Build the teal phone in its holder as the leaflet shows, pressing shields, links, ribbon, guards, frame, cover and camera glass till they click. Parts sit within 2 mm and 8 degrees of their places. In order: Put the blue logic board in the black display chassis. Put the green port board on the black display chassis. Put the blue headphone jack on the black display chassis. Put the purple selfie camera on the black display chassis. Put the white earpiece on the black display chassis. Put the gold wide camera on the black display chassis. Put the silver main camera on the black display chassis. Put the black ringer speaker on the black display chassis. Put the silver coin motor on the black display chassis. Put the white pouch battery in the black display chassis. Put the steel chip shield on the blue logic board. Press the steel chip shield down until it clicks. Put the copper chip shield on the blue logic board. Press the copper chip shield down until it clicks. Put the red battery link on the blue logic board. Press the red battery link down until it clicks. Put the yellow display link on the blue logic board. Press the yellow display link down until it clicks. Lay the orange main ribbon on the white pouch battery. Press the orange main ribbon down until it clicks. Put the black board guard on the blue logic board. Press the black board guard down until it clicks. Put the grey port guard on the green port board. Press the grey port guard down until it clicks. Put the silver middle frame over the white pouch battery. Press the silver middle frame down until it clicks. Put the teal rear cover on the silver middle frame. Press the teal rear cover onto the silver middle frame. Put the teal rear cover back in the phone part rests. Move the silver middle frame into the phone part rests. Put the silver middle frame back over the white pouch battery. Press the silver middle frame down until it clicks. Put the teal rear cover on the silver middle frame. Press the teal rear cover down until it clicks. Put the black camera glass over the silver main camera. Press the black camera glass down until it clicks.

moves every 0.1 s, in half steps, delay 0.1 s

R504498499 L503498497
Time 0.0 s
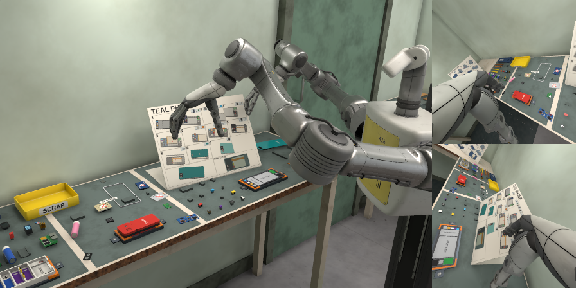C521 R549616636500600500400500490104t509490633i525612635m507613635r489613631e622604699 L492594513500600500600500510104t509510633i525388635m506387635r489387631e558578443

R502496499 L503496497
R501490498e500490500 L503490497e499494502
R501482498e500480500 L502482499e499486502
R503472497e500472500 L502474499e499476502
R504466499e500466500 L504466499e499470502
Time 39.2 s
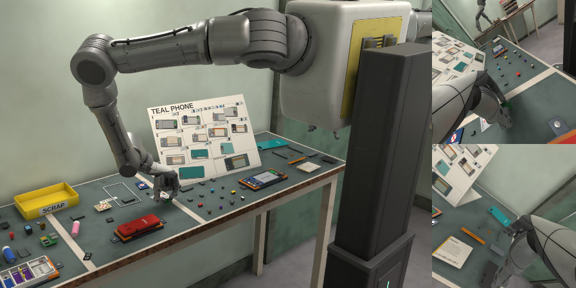C521 R611639644500600500436500576104t509490633i525612635m507613635r489613631e690528615 L465665548506600494425500434004t517464622i518434624m507453575r489455566e434542492

L566482545
L582492556504500499500
L588498561
L590500560504500499500
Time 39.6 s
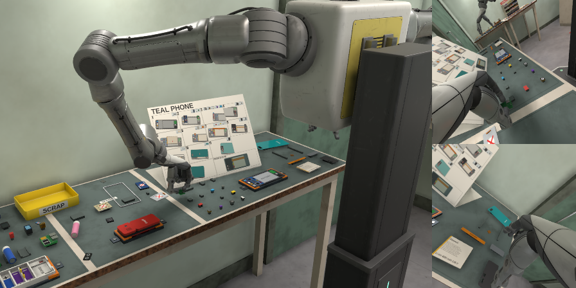C521 R611640644500600500436500576104t509490633i525612635m507613635r489613631e690528615 L479662558506600495425502434004t517464622i518434624m507453575r489455566e436544499

L590498560
L591498558504500499500
L589498559
L589500559504500499500
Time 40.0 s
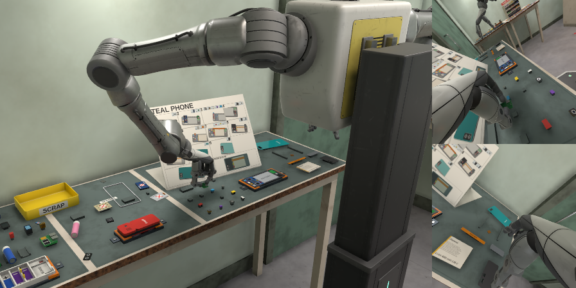C521 R611640644500600500436500576104t509490633i525612635m507613635r489613631e690528615 L498662571507600497425503434004t517464622i518434624m507453575r489455566e441551510

L588498561
L588498561504500499500
L590496560504498499500
L589496559506498498500
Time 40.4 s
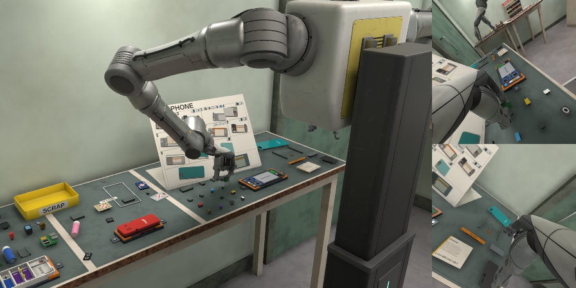C521 R611640644500600500436500576104t509490633i525612635m507613635r489613631e690528615 L516662584507600498425504434004t517464622i518434624m507453575r489455566e449557522

L588498557
L587498559504500501500
L590498560504500501500
L588498561
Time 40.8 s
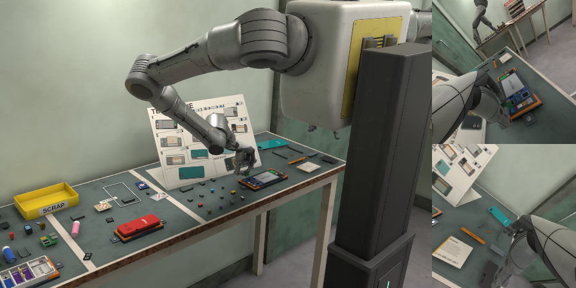C521 R611639644500600500436500576104t509490633i525612635m507613635r489613631e690528615 L535662597508600500425506434004t517464622i518434624m507453575r489455566e461563534

L589498559504500499500
L584496556
L568498544504500499500
L545500530
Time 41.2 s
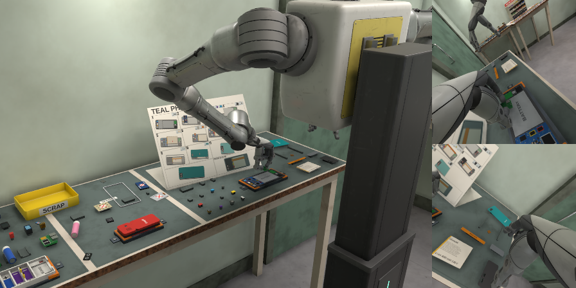C521 R611640644500600500436500576104t509490633i525612635m507613635r489613631e690528615 L553662609508600501425507434004t517464622i518434624m507453575r489455566e475566545

L523504514
L510506505
L502506499
L501502498502500499500
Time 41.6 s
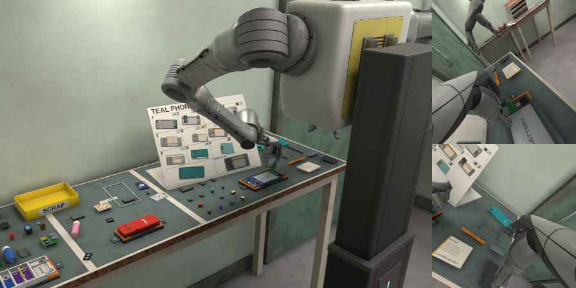C521 R611639644500600500436500576104t509490633i525612635m507613635r489613631e690528615 L557663612508600502425508434004t517464622i518434624m507453575r489455566e478568547

L501500498
hold
hold
hold
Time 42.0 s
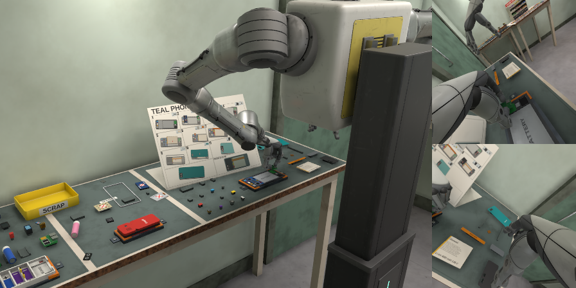C521 R611640644500600500436500576104t509490633i525612635m507613635r489613631e690528615 L558664612509600503425508434004t517464622i518434624m507453575r489455566e478569546

hold
hold
hold
L499498496
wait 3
L499506496502498501500
L497512497502496501500t499498499
L497514497t499498499
